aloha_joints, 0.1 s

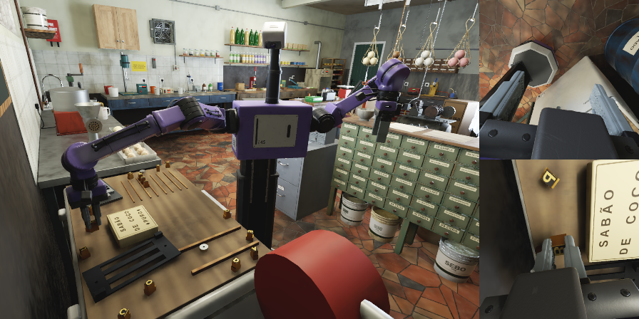R joints 111 20 -62 64 78 -82 100, 440 -671 93, 0 0 -100, -52 85 0, 17. L joints 170 56 36 112 -10 -118 138, 401 290 338, 0 0 -100, 87 -50 1, 94. Torso joints 755. Base. Camera 1165 -367 562, -92 19 -36, 19 98 3
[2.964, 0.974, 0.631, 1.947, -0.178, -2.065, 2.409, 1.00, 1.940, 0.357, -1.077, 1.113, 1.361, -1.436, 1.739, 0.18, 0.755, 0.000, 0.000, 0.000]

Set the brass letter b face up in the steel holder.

[2.965, 0.973, 0.632, 1.948, -0.177, -2.064, 2.410, 1.00, 2.060, 0.356, -1.171, 1.297, 1.340, -1.426, 1.553, 0.00, 0.755, 0.000, 0.000, 0.000]
